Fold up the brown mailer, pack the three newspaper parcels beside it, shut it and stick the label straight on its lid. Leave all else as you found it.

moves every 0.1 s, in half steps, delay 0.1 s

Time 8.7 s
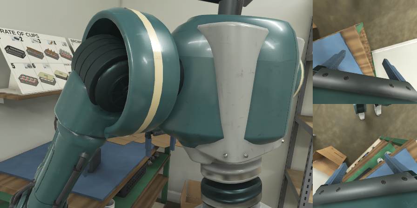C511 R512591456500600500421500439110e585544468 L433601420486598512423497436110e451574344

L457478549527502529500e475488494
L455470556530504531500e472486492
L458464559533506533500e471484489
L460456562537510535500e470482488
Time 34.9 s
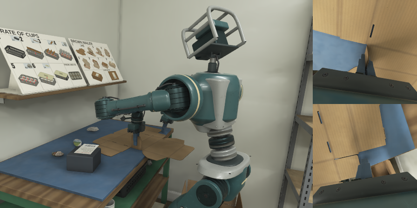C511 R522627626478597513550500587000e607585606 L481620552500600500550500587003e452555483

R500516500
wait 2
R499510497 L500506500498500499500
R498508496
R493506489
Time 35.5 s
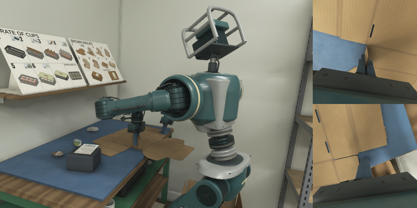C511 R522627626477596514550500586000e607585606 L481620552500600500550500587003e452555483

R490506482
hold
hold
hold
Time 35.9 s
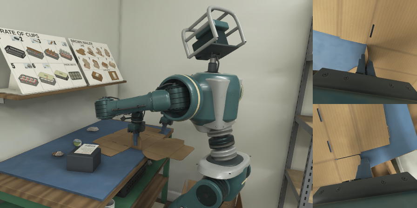C511 R521627624478597514550499586000e606586605 L481620552500600500550500587003e452555483

R495496492
R495486490
R491472487
R489464484
R488460478
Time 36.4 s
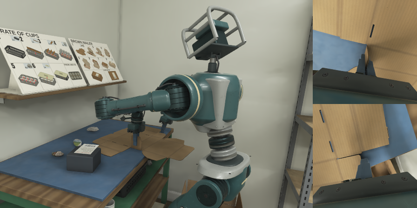C511 R521623623478597514551499586000e605585606 L480620551499600499550501587003e452555483

R488462478 L502506504
R501484503e500500500
R515514529
R517542532
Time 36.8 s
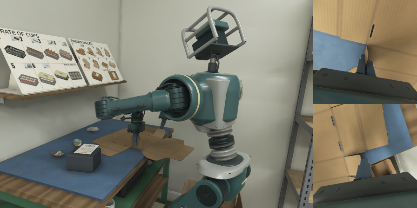C511 R520618621478597514550499587000e603584607 L480620551499600499550501587003e452555483

R509554515
R498540499
R491516487
R489504484
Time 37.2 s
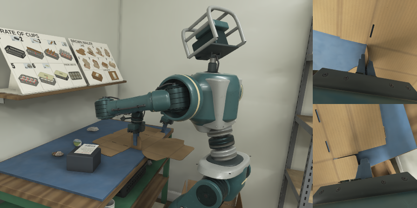C511 R522627625478597513550500587000e606586605 L480620551499600499550501587003e452555483

R490498482
R489478484
R486458477
R482448469
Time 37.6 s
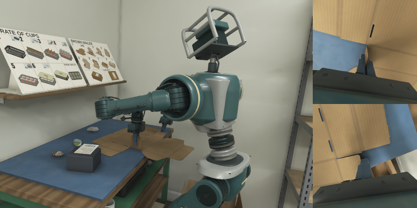C511 R520624622478597514551499586000e604586606 L480620551499600499550501587003e452555483

R479452463
R476460459
R473468452
R471482448e470492507
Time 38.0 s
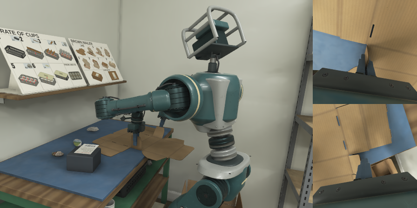C511 R517615617478597514550499586000e600585607 L480620551499600499550501587003e452555483

R472492451e473484513
R472508454e476488508
R472522454e475504494
R475532458
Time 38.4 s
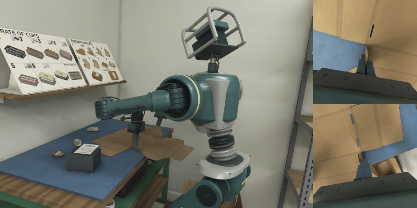C511 R511613606478597513550499586000e593583608 L480620551499600499550501587003e452555483

R479540463
R482548469
R486550477
R491532487
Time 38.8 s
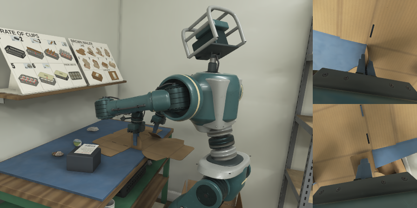C511 R506621598478597513550500586000e589587605 L480620551499600499550501587003e452555483

hold
hold
hold
R505482508 L502504504501500498512
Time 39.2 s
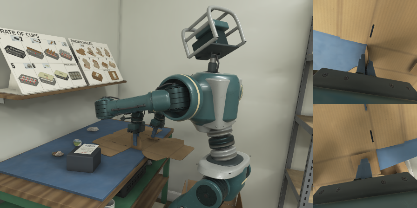C511 R505625596478597513550500587000e589588603 L480620551499600499550501587003e452555483

R509464515 L502498504501500498520
R513456525 L502478501
R516464527 L500454500501500498507
R519470533 L499428502
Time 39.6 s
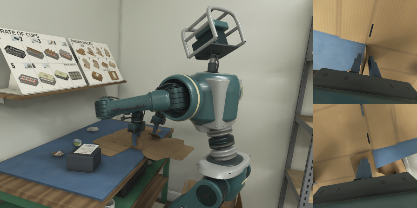C511 R507618600478597513550500586000e590585606 L481618551500600500550500587025e451553483

R523476538 L493416503500500500496e490452501
R524484541 L458442506503500507500
R524494541 L421480509505500510492
R522498540 L399502509508500514500
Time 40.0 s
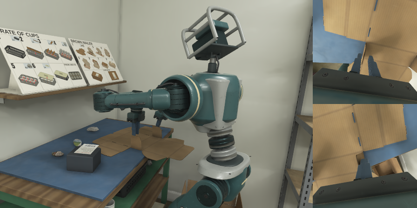C511 R512613608478597513550500587000e596582610 L475604552497600502550500587017e449546481

R522498540 L396504510509500515496
R515498543 L402504509508500514500
R502500546 L406504509508500514500
R470502554501500503500 L419512508507500511500
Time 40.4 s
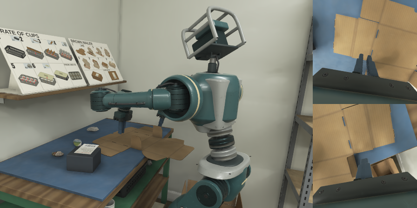C511 R516613617478597513550500587000e600579611 L454605554487599507550500587012e448545476

R440504561502500504500 L436518507505500510497
R424508563502500504500 L446522506504500509500
R420508566504500505500 L446520506505500508500
R420508566504500505500 L444520507506500509500
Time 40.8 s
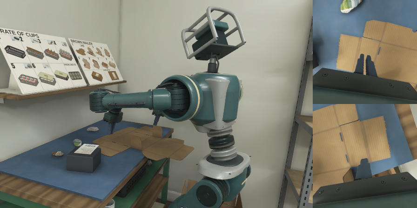C511 R506614628476596514550500587000e591578612 L441608556481598510550501587008e448546476

R420508566504500505500 L445520505506500509500
R423508565504500505500 L445520505505500508500
R423508565504500505500 L445520505505500508492
R429506559 L452520505505502508500
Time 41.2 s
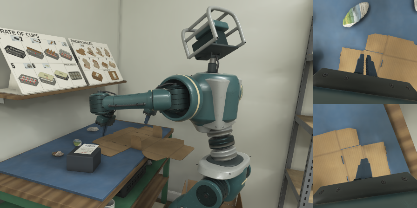C511 R487616644473595516550500587000e570571610 L428613557475596514550500587008e448548475

R435506554502500504500 L456518505505500508500
R449504539 L466512505503500507500
R473502521
L496500500
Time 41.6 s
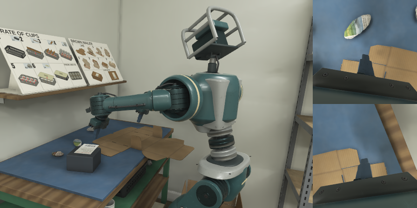C511 R476617653471594516550501587000e557564607 L420616558471594517550500587000e449550476

R500500500502500501500
R500500500
hold
hold
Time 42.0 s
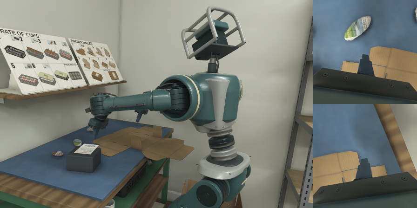C511 R475617654471594517550500587000e555563606 L419616558470594517550501587000e449550476

hold
L501498498
hold
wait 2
R496528495 L500528500
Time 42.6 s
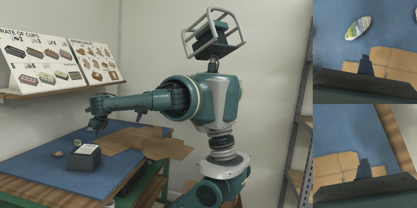C511 R475617654471594517550500587000e555563606 L420616558470594517550501587000e449550476

R490554489 L497552501
R490556489 L499556502
R493538493 L500538504
R493520489 L507520511
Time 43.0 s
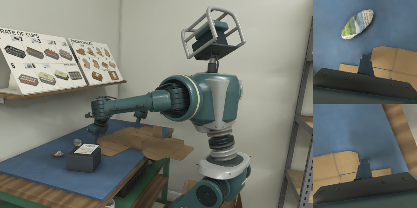C511 R474626653471594517550500587000e553564603 L419625558470594517550501587000e450553477

R490508482 L511506516
R491506485 L509508515
L506508509501500498500
hold
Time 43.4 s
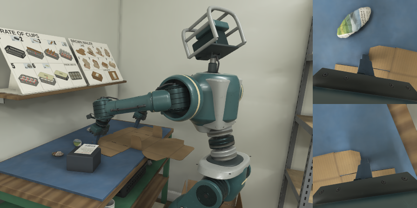C511 R473627651471594518550499587000e552565602 L420625560470594516550501587000e451555480

hold
R495496492 L505496508
R495486490 L505484510e498484503
R491472487 L508470514
R491462485 L513460517
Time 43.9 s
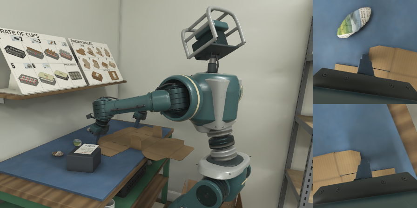C511 R473627650471594518550499586000e553566603 L420625560470594516549501587000e450554480

R485458479 L515458521
R487462480e502500501 L515460521
R499486502 L503484499
R513516525 L487516475
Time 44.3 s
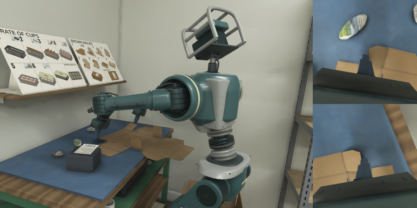C511 R471618648471594518550499586000e554564604 L421616562469594516549501587000e450550481

R515542529 L482542472
R506550513 L493550489
R497538493 L506538506
R490512482 L510514518
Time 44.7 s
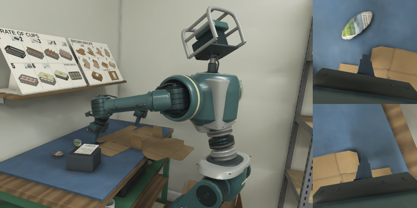C511 R473627652471594517550500587000e552565602 L420624559470594517550500587000e450554479

R490480479 L510480521
R488456481 L510454521
R482446472 L517444530
R478448464 L522448536
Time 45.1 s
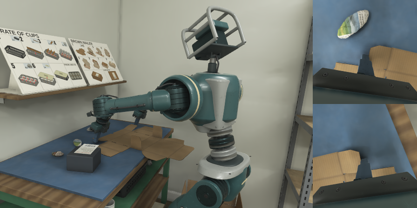C511 R472621649471594518550499587000e553565604 L421619562470594516549501587000e450551481

R475458458 L525456542
R473468452 L528466546
R471482448 L530482550
R471494448 L529494552
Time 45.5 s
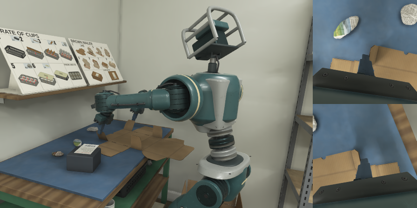C511 R467613641471594517550500587000e553564603 L426611569470594517550500587000e451548486

R470508450 L529506552
R472522451 L528520549
R474532455 L526532545
R476540459 L524540541
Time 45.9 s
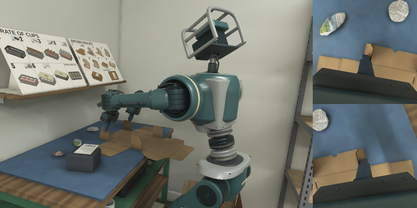C511 R461614631471594517550500587000e549565600 L432612580470594517550500587000e456549497

R481548467 L519548533
R486548474 L513548525
R491532487 L508532514
hold
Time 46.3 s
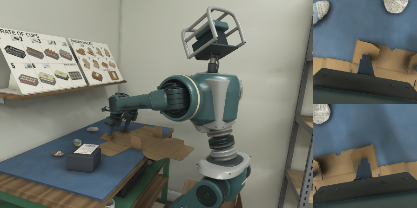C511 R457625623471594517550500587000e545568594 L436622587470594516550500587000e463555506

L502500501
hold
R502496501 L498496496
R511468516e511498512 L489468484
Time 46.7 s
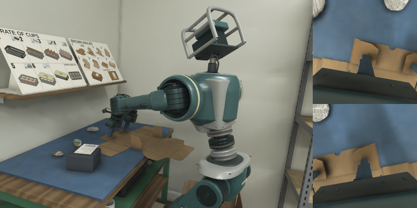C511 R457625623471594517550500587000e545568594 L436623588470594517550500587000e463555506

R522442536e519490526 L478442464
R535442560e527486536 L465442440
R545460578 L458462421
R559482587 L457482407498500496500
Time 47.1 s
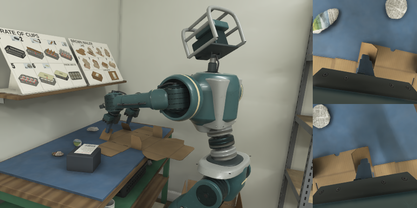C511 R461616630470594517550500587000e549566598 L432614581470594517550500587000e457550497

R571492583 L467494396495500492500
R592506568498500496500 L488506388491500485500
R605512550497500493500 L510514383488500478500
R612516540497500493500 L522518384486500474500e486494413
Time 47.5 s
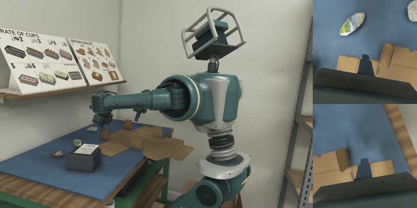C511 R476614647471594516550500587000e560567607 L425612559475596514550500587000e449548477

R612516540497500493500 L524518380484498473500
R612516540495500492500 L525516383484500473500
R606516539495500492500e579512514 L523516389486500477500
R566510523 L515510431491500485500
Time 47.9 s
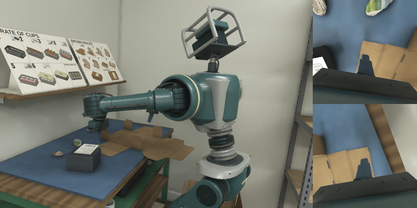C511 R500617656476596514550500587000e580570614 L430615534493600504550500587000e447547459

R523504508 L506504475
hold
hold
hold
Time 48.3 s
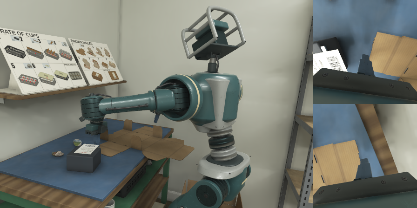C511 R509618659478597513550500587000e586572615 L432616525500600500550500587000e447547452

hold
R497528498 L501528503
R496554495 L502554504
R497556493 L502558504
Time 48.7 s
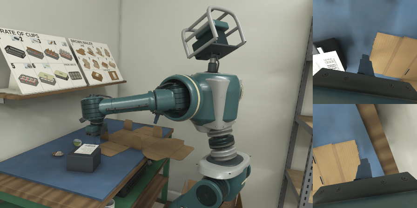C511 R509622658478597513550500587000e586572614 L432620525500600500550500587000e447548453

R496538495 L504540505
R495520490 L507520511
R490510482 L510506518
R490510482 L510506518
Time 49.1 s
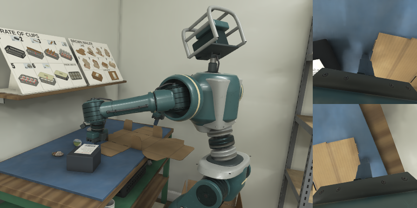C511 R508627656478596514550499586000e585575613 L433626527499600500549501587000e448552456

hold
hold
hold
R495498492 L506496509
R494486491 L507484511
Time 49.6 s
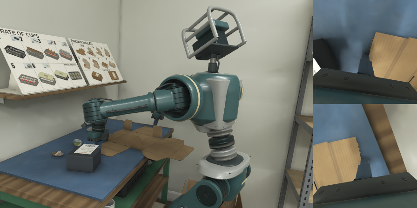C511 R507627656478596514550499586000e585575612 L433626527499600499549501587000e447552457

R491472487 L508470514
R489464484 L511462516
R486462477 L515460521
R484464473 L516460527
